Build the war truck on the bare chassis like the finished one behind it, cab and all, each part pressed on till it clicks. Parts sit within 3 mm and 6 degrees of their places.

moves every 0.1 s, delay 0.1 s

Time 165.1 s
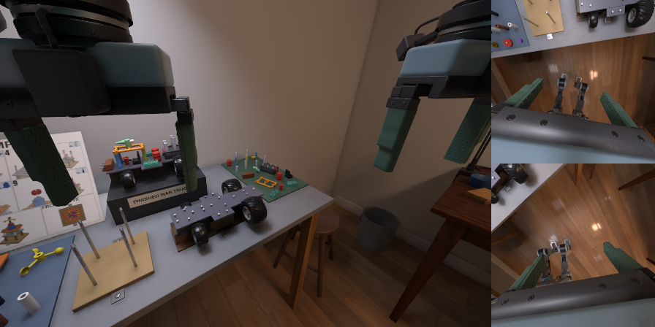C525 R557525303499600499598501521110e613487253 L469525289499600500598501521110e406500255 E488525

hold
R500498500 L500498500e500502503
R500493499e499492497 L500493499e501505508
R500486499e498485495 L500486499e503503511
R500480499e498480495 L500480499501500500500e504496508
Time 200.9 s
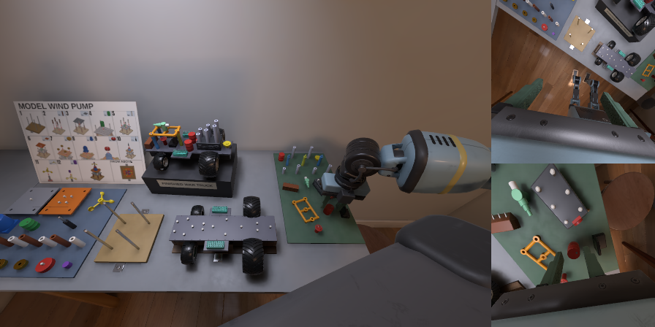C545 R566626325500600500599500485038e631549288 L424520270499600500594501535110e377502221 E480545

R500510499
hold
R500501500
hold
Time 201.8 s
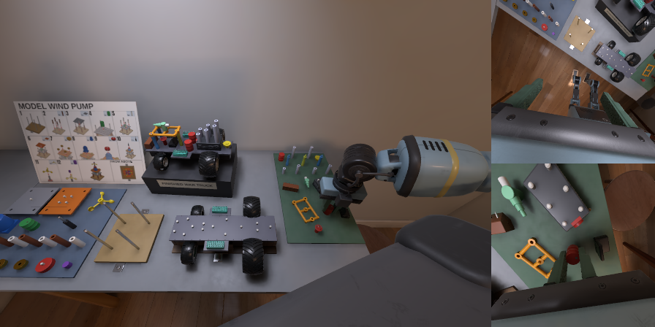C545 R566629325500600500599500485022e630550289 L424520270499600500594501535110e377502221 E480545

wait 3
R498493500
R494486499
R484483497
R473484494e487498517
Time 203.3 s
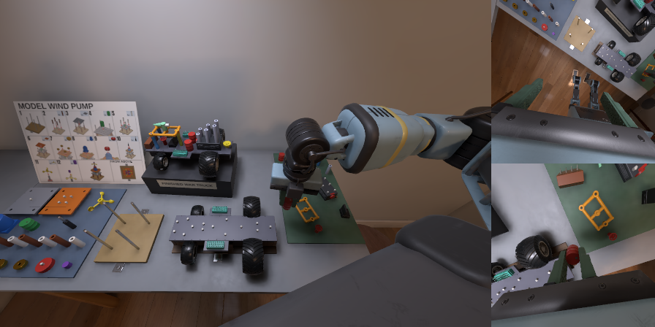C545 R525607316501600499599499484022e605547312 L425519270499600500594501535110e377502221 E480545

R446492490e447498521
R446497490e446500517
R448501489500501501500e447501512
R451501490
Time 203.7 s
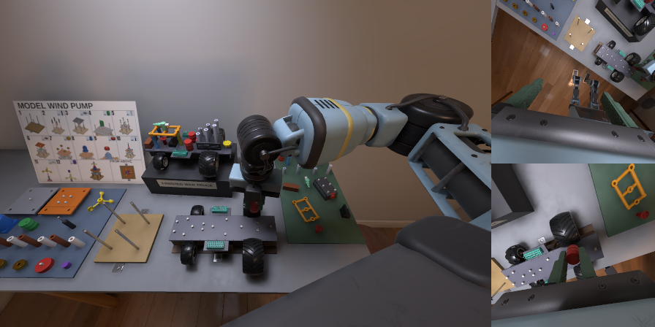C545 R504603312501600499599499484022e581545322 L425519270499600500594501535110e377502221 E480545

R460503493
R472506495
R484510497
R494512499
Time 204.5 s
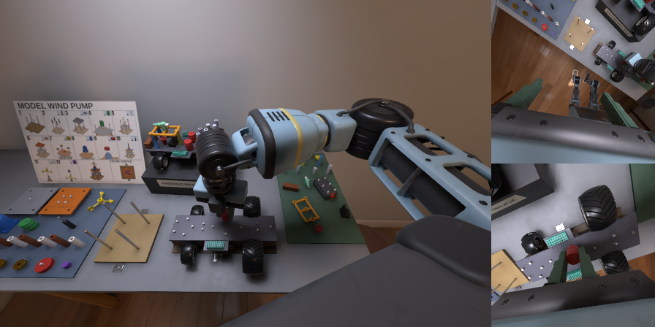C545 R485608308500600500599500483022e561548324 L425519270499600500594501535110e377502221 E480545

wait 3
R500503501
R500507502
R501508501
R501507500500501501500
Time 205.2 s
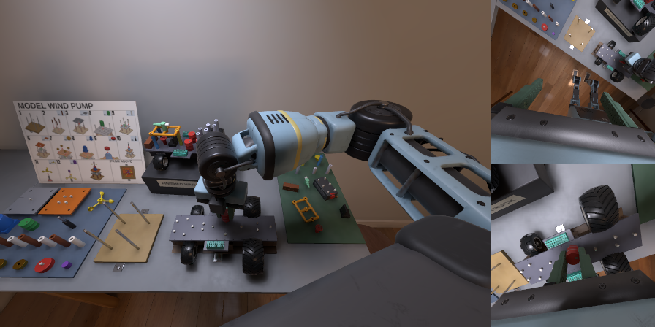C545 R485610308500600500599500483022e561549324 L425519270499600500594501535110e377502221 E480545

R501509500
R502511500500500500500
R503512500
R504515500
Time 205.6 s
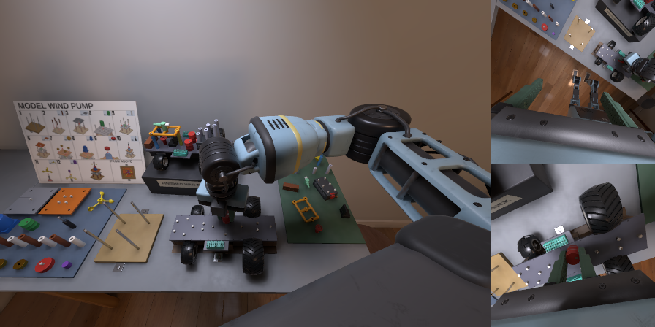C545 R485613308499600500598501482022e562551324 L425519270499600500594501535110e377502221 E480545

R504516500
hold
hold
R502509500
R500502500499500499510
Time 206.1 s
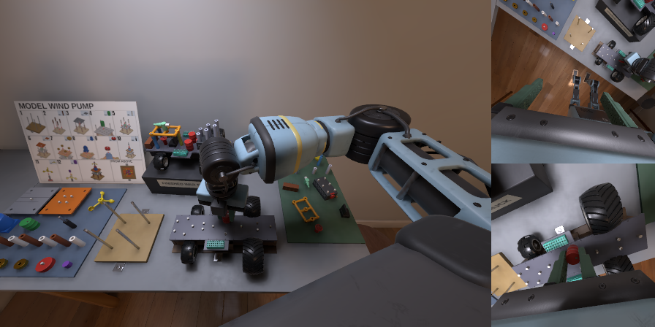C545 R485613309499600500598501482022e562551324 L425519270499600500594501535110e377502222 E480545

R500501500499500500509
R500500500500500500500
hold
R499497500
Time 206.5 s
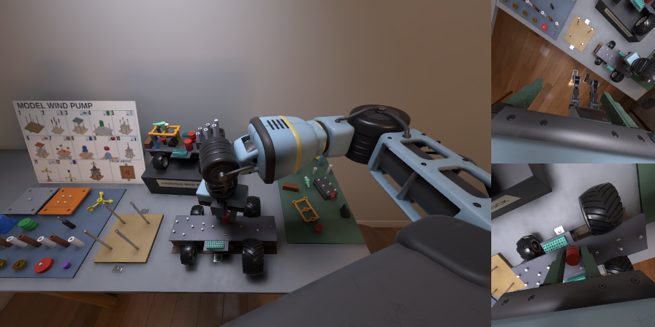C545 R485613308499600499598500482031e562551323 L425519270499600500594501535110e377502221 E480545

R499492500
R500484501
R503476504
R506473508500500500507
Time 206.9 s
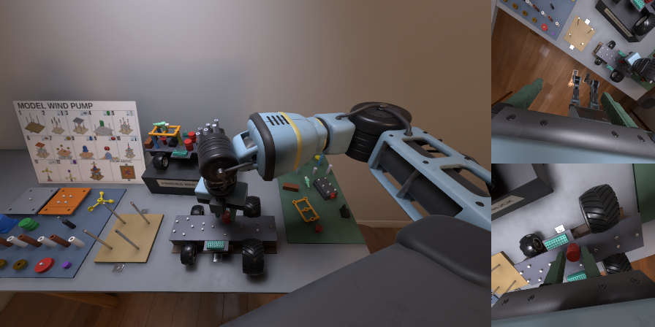C545 R485611308500600499598500482031e561549324 L425519270499600500594501535110e377502221 E480545

R513480518
R519489529500499500500
R525495539e527494498
R529497544e527495497
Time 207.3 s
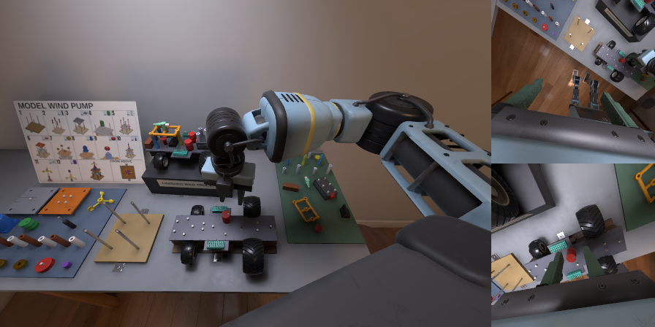C545 R490601316500600500599500483038e568545324 L425519270499600500594500535110e377502221 E480545

R530499546e526498496
R530500546e522500496
R530503546500499500500e519501496
R530506546e516502496
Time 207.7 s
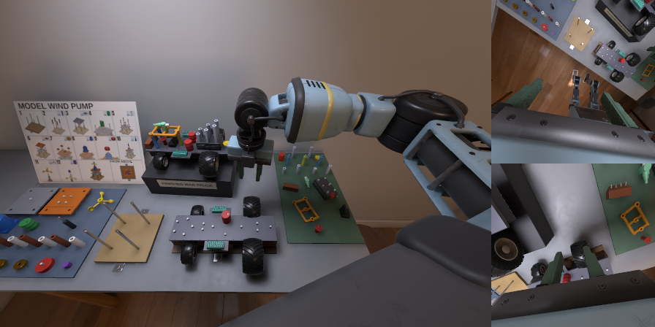C545 R502600337500600499599500483038e579544322 L425519270499600500594501535110e377502221 E480545

R530508546
R530509546
R530511546
R530511546
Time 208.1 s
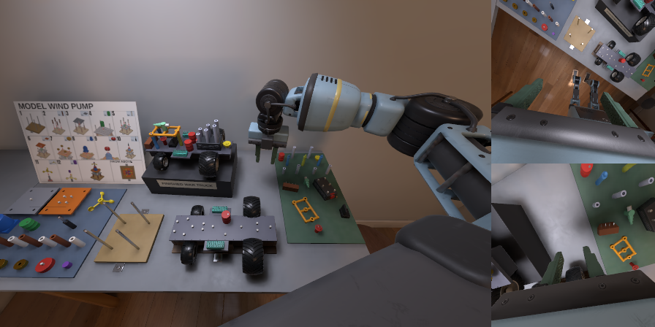C545 R514603355500600499599500484038e584546321 L424519270499600500594501535110e377502221 E480545

R530510545501499499500
R529510545
R526512541
R521515535
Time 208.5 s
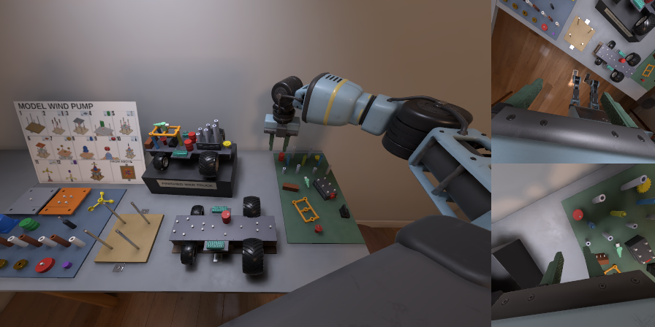C545 R528608377500600499599499485038e582548322 L424519270499600500594501535110e377502221 E480545

R514521524
R508527513
R503525506
R499517502
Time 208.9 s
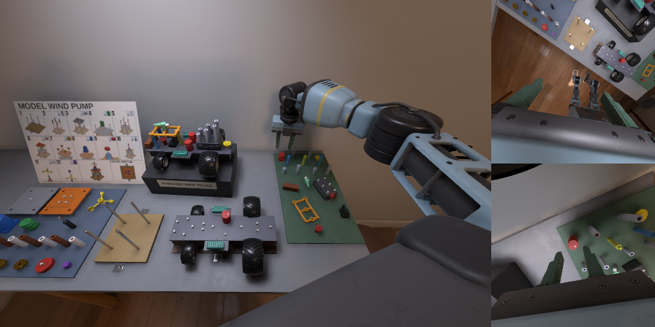C545 R535616388500600499599499485038e574552323 L424519270499600500594501535110e377502221 E480545

R499508500
R499503500
hold
hold
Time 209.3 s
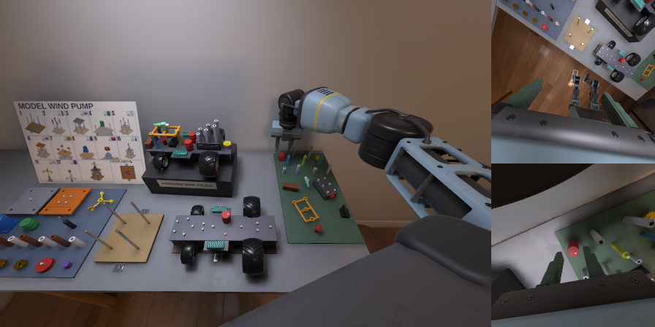C545 R536622389501600499599499485038e573555322 L424519270499600500594501535110e377502221 E480545

hold
R500506499
R500511498
R500513499
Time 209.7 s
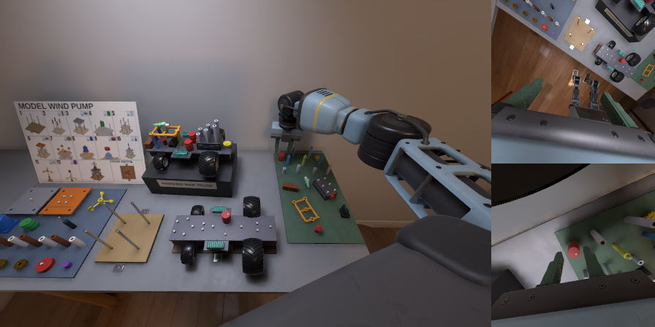C545 R535624389501600499599499485038e573555322 L424519270499600500594501535110e377502221 E480545

R500511500
R500507500
hold
R500500500
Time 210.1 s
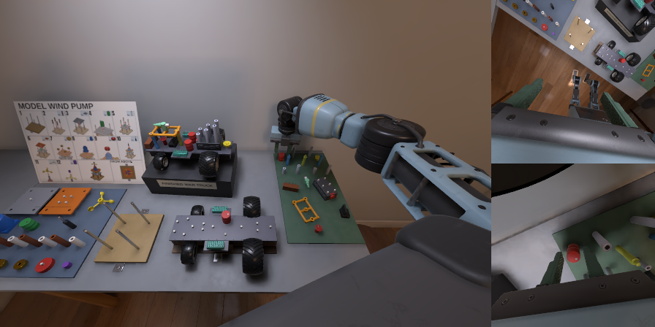C545 R535628388501600499599499485038e572557322 L424519270499600500594501535110e377502221 E480545

R500500500500500500462
hold
hold
hold
hold
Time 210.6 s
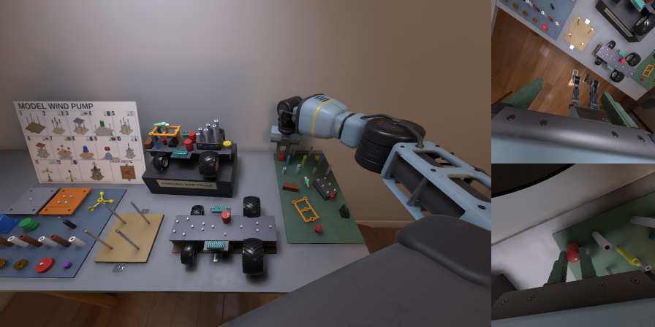C545 R535628388501600499599499485022e572557322 L424519270499600500594501535110e377502221 E480545

hold
R500493499500499500500
R499485498500497500500
R498477496500495500500
R495474491499493500500
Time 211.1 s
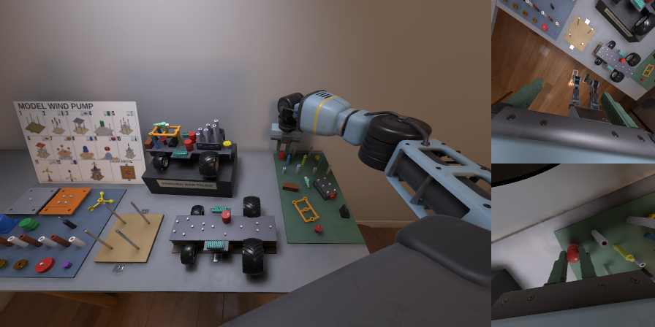C545 R535625388501600499599499487022e573556322 L424519270499600500594501535110e377502221 E480545

R489475481499491500500
R483480470500490500500
R479484461500488500500
R476487457499487500500e515490497
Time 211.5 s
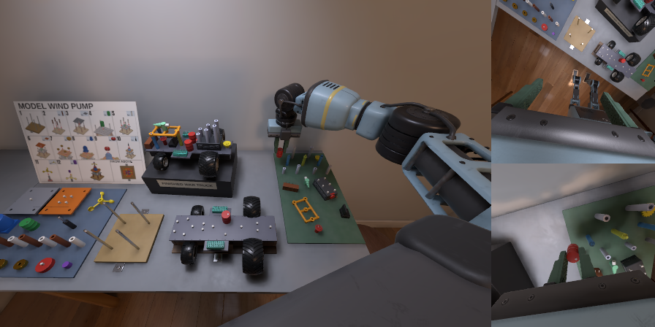C545 R530613378501600500600499502022e581551322 L424519270499600500594501535110e377502221 E480545

R474488456499487500500
R473489455499487500500
R473488455499486501500
R474488455500486501500
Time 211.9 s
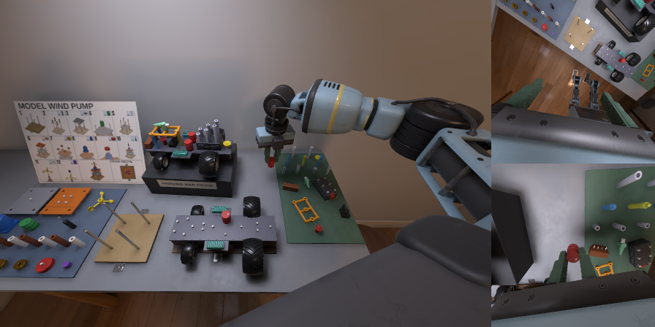C545 R520609361501600500598499519022e586547320 L424519270499600500594501535110e377502221 E480545

R474489455500487500500
R474490455499487500500
R473491455499487500500
R473492455499487500500
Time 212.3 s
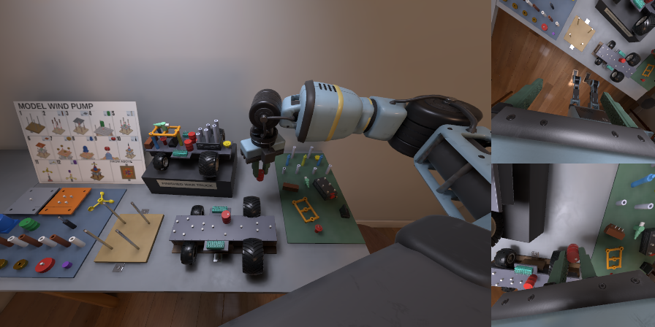C545 R508603338500600500591500541022e584546321 L424519270499600500594501535110e377502221 E480545

R473494454500486500500e479494505
R474495454500486500500
R474496455499487500500
R474497456499487500500
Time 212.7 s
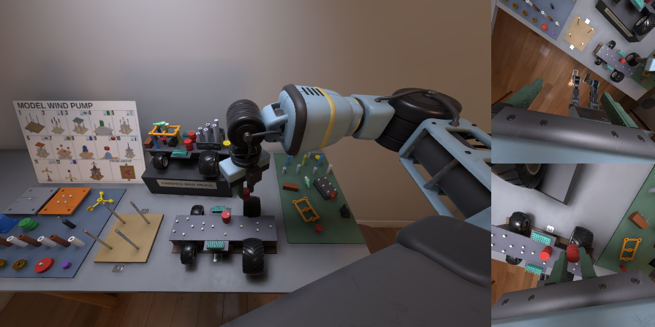C545 R496600318500600500580500559022e575543323 L425519270499600500594501535110e377502221 E480545

R476500459500488500500
R480502465500490500500
R485508474499492500500
R491514484499494501500
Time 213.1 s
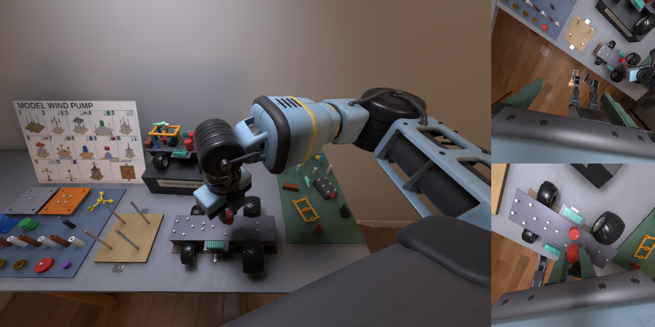C545 R487600301501600500569500572022e562544324 L425519270499600500594501535110e377502221 E480545

R496516493500496501500
R498514497500498500500
R499508499500499500500
hold
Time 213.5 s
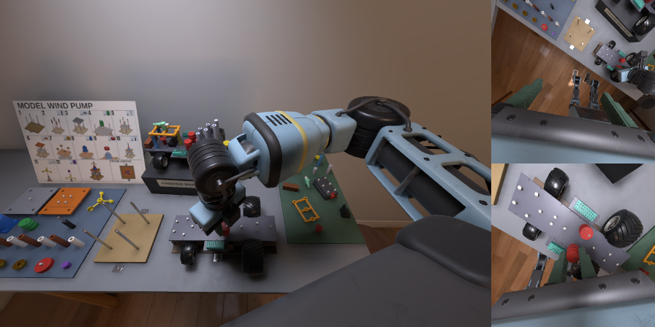C545 R485606297500600499565500576022e559547324 L425519270499600500594501535110e377502221 E480545

hold
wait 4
R500504501
R500507501
R500508501
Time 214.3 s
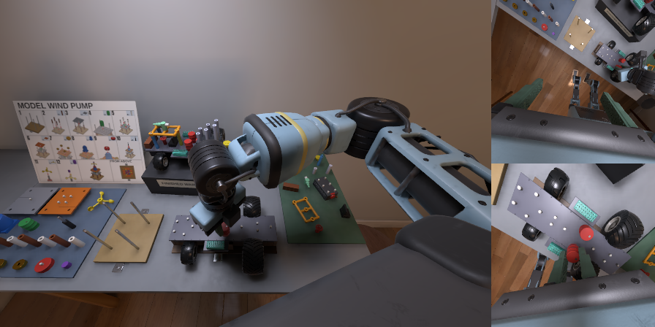C545 R485607298500600499565500576022e559548324 L425519270499600500594501535110e377502221 E480545

R500508501
R501509501
R502512501
R503512502
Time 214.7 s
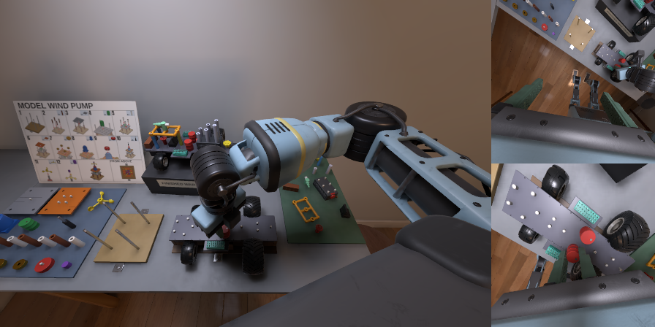C545 R485610298500600499565501576022e559550324 L425519270499600500594501535110e377502221 E480545

R504516502
hold
hold
hold
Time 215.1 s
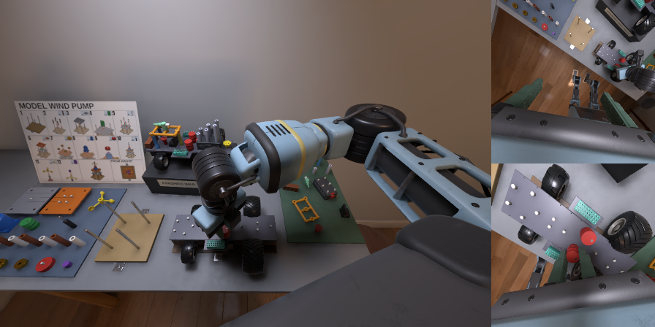C545 R485611299499600499565501576022e560551324 L425519270499600500594500535110e377502222 E480545

hold
R503508502e499498500
R501502501500500498510e496496500
R501501500500500498509
R500500500
